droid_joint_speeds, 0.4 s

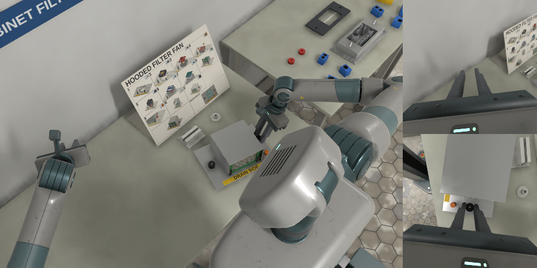R joints -12 70 -14 118 -111 67 -43, 380 -431 57, 7 23 -97, 95 -30 0, 24. L joints 52 39 -51 117 -138 73 34, 696 126 305, 65 -35 -67, -48 -88 0, 30. Torso joints 922. Camera 16 247 1273, 37 -37 -85, -72 -70 -1

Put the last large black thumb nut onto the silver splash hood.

[-0.04, -0.01, 0.01, -0.03, -0.01, -0.07, -0.04, 0.88, 0.00, 0.00, 0.00, 0.00, 0.00, 0.00, 0.00, 0.77, 0.000]
